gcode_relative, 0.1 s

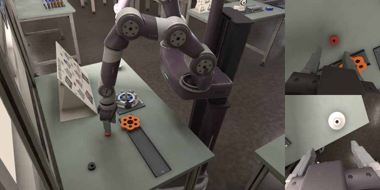R 323 -433 203, 0 0 -100, 0 -100 0, 94. L 430 172 73, -1 -1 -100, -37 -93 1, 55. Base. Camera 406 889 804, -13 -78 -61, -99 15 2

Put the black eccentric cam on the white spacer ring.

T2 G91 G1 X9.6 Y17.7 Z-2.3 A0.0 B0.1 C-4.1 S55.3
